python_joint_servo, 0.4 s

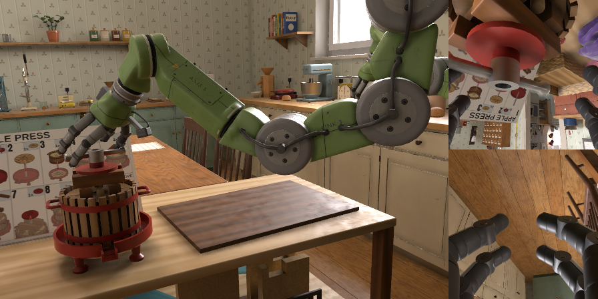R joints 30 -4 92 34 42 -122 -48, 548 -466 281, 36 -21 -91, 50 86 0, 26, tips 19 -21 146, 18 21 146, -18 21 147, -18 -21 146. L joints 31 5 54 69 35 -104 -59, 610 499 258, 60 31 -74, -47 88 0, 115, tips 19 65 147, 18 -66 146, -18 -64 147, -18 64 147. Torso joints 684. Base. Camera -209 774 413, 77 -60 -21, -62 -78 -4
right.servo_j([0.526, -0.063, 1.611, 0.601, 0.740, -2.132, -0.832])
right.gripper.move(0.026)
right.move_thumb(0.019, -0.021, 0.146)
right.move_index(0.018, 0.021, 0.146)
right.move_middle(-0.018, 0.021, 0.147)
right.move_ring(-0.018, -0.021, 0.146)
left.servo_j([0.534, 0.081, 0.943, 1.212, 0.602, -1.809, -1.037])
left.gripper.move(0.115)
left.move_thumb(0.019, 0.065, 0.147)
left.move_index(0.018, -0.066, 0.146)
left.move_middle(-0.018, -0.064, 0.147)
left.move_ring(-0.018, 0.064, 0.147)
torso.move(0.684)
base.move(0.000, 0.000, 0.000)

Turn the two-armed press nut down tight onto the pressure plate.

right.servo_j([0.526, -0.064, 1.614, 0.602, 0.741, -2.134, -0.831])
right.move_thumb(0.019, -0.021, 0.147)
right.move_index(0.018, 0.022, 0.147)
left.servo_j([0.546, 0.049, 0.955, 1.237, 0.616, -1.825, -1.056])
left.gripper.move(0.114)
left.move_thumb(0.019, 0.064, 0.146)
left.move_index(0.018, -0.065, 0.146)
left.move_ring(-0.018, 0.064, 0.146)
